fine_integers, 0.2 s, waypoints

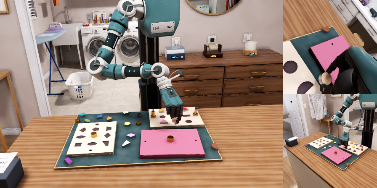R 492 -69 951, 0 -1 -100, 98 18 0, 15, tips 15 24 125, 16 63 126, 7 45 63, -10 43 56, -22 42 51. Base. Camera 1406 -462 1495, -89 24 -39, 27 96 -4
49244,-6908,95086,20064,24124,-72,1530,1491,2356,12472,1573,6307,12592,690,4465,6283,-1006,4303,5589,-2205,4213,5075,0,0,0

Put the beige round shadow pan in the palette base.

47671,-1699,94840,17529,26086,72,19,1581,3417,12279,1717,5229,12289,687,4414,6347,-1038,4242,5616,-2169,4213,5065,-11,-8,1
